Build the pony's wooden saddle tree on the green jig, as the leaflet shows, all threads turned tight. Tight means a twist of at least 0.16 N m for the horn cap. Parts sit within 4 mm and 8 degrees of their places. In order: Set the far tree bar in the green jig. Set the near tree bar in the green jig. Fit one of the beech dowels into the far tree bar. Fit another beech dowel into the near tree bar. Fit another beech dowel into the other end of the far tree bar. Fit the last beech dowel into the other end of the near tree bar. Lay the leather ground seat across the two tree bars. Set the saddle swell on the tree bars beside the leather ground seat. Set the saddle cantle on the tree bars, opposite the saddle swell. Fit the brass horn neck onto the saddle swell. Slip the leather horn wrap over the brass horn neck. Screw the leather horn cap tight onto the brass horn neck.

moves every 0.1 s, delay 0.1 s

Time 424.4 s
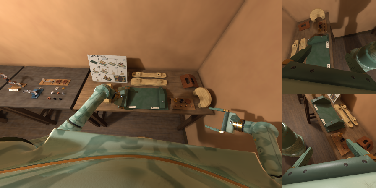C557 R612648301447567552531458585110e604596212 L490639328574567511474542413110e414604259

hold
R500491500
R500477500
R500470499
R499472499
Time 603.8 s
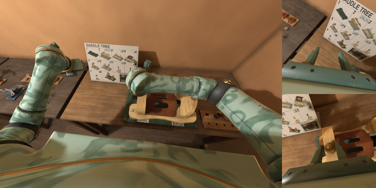C557 R504598330507582557599500489038e572566295 L412594353484579559596500526062e392587266

R519465503500503500500
R536465505500506500500
R550472507500508499500e538476498
R560482507500510499500e546485490
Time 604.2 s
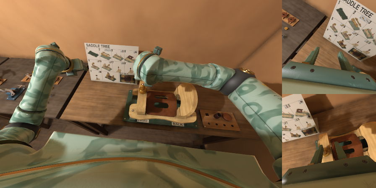C557 R515585331510581557599500484038e578556298 L413594353484579559596500526062e392587266

R563492505500511500500e548493483
R564499503500511500500e549498478
R565504501500511500500e547503472
R565508499499511499500e545506468
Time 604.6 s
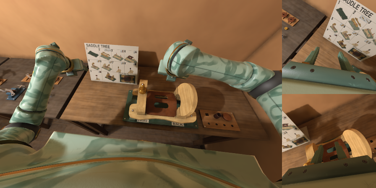C557 R540582333518581555595500469038e597552292 L413594353484579559596500526062e392587266

R564511496499511499500
R562514493500511500500
R561516492500511500520
R560518490500511499500
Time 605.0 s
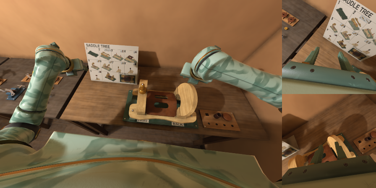C557 R567587331526582552589500455038e616555277 L412594353484579559596500526062e392587266

R559520487500511499500
R558522485500511500500
R556524483500510500500
R554526482500510500500
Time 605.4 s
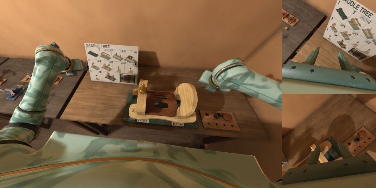C557 R591596326534582547581500441058e628555258 L412594353484579559596500526062e392587266

R553528480500509499500
R551531479500509499500
R549533478500509500500
R546536478500509500500
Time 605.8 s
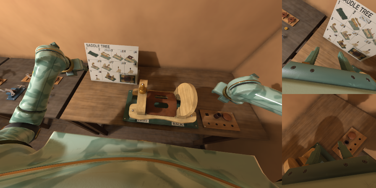C557 R613608317540581542573499431058e635550241 L412594353484579559596500526062e392587266

R543540478500508500500
R537545480500507500500
R530547483500506500500
R519544488
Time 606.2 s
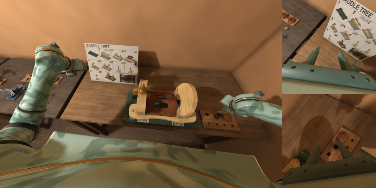C557 R630625308545581537565499424058e637548232 L412594353484579559596500526062e392587266

R510536493500502500500
R503523497
R500513499
R499505500
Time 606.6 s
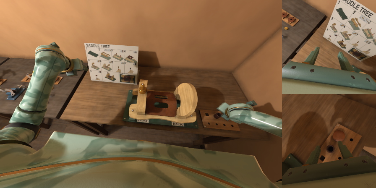C557 R635639306546581536563499422058e636553232 L412594353484579559596500526062e392587266

R499502500
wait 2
R500500500
hold
R500501500
R499509499
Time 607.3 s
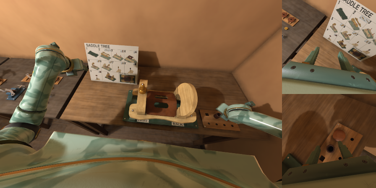C557 R634640306546581536563499422058e636554233 L412594353484579559596500526062e392587266

R499519499
R499523499
R499521500
R500516500
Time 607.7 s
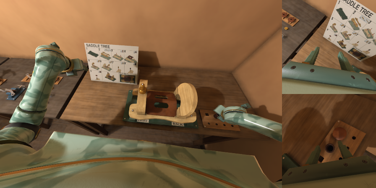C557 R634646306546582536563499422058e634558234 L412594353484579559596500526062e392587266

R500512499
R500508499
R500504500
R500501500
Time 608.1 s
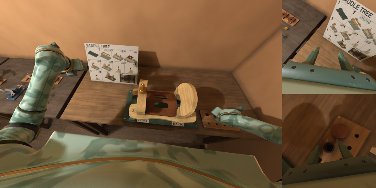C557 R634652306546581536563499422058e633561235 L412594353484579559596500526062e392587266

hold
R500500500500500501460
R500500500500500500460
R500499500500500500460
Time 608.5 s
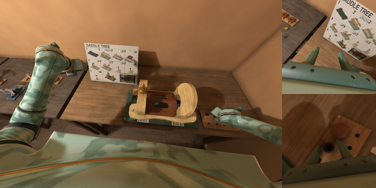C557 R634653306545582536563499422041e633562236 L412594353484579559596500526062e392587266

R500499500500500500469
hold
hold
hold
R499490499
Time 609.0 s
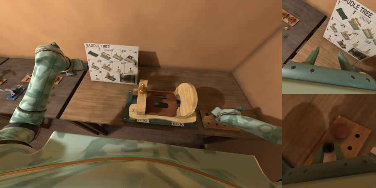C557 R634652306545582536563499422031e633562236 L412594353484579559596500526062e392587266

R498479500
R495466503500499500500
R489458506500497500500
R480452512500494500500
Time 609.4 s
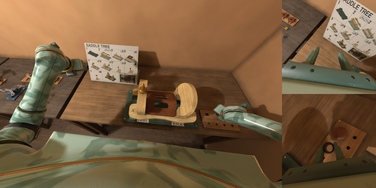C557 R633642307545582536564499423031e634557234 L412594353484579559596500526062e392587266

R471449517500491500500
R464450520500489500500
R459453521500487500500
R455456522500486500500
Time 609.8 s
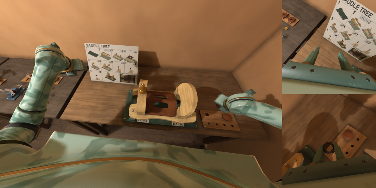C557 R620622314540582542573499432031e636551234 L412594353484579559596500526062e392587266

R453458522500486500500
R451461521500485500500e494504526
R449463519500485500500
R447464518500484500500
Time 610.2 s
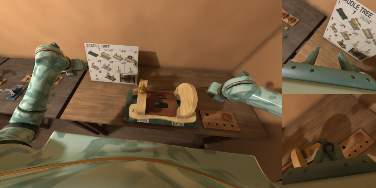C557 R600605323530582549586499449031e634552243 L412594353484579559596500526062e392587266

R445465517500484500500
R443467515501483501500
R442469513501483501500
R441472510500483500500
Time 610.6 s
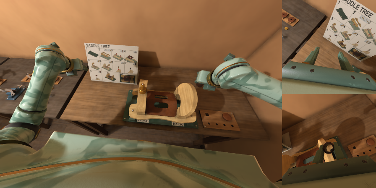C557 R577591330517582555595500470031e628555258 L412594353484579559596500526062e392587266

R440473508500483500500
R438475506500483500500
R437477504500482501500
R436480501500482501500
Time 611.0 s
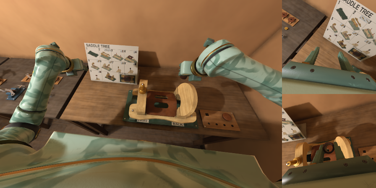C557 R552580333504582558600499495031e617554276 L412594353484579559596500526062e392587266

R435484499500482501500
R434489496501482501500
R434496493501482501500e456506524
R437508491500482501500e456517517
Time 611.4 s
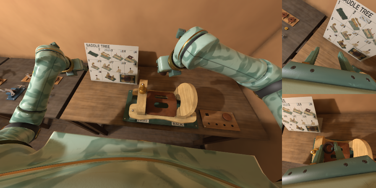C557 R524574333488581557598500521031e601551290 L412594353484579559596500527062e392587266

R443520491500484501500
R462529493500489501500
R481531495
R494523498501498501500
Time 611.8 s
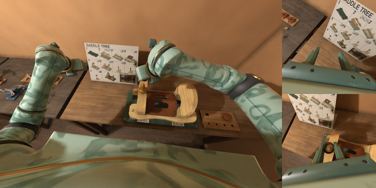C557 R504582330478582553592500539031e585559295 L413594353484579559596500526062e392587266

R499513499
R501506500500500500500
R501504500
hold
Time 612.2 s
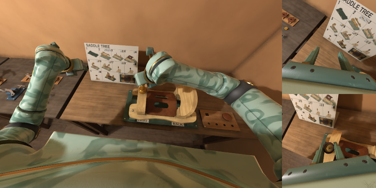C557 R503588330477581553592500540031e585564293 L412594353484579559596500526062e392587266

R501501499
hold
hold
R500500500
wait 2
R500502500
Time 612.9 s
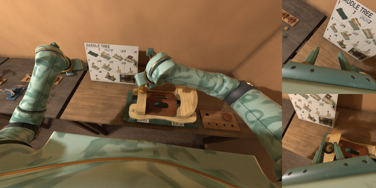C557 R503588330477581553592500540031e585564293 L412594353484579559596500526062e392587266

R499504500
R499506499
R500506499
R501506500
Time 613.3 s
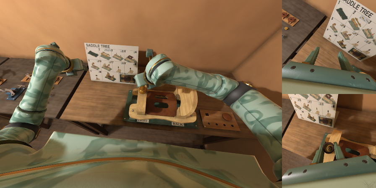C557 R503590330477581553592500540031e585565292 L412594353484579559596500526062e392587266

R501505500
R500505499
R500506499
R500506500
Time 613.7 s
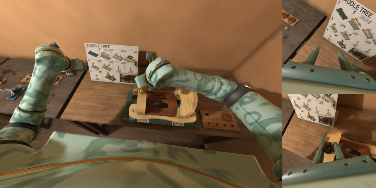C557 R503592330477581553592500540031e585567292 L412594353484579559596500526062e392587266

R500506500
R500506500
R500505500
R500505499
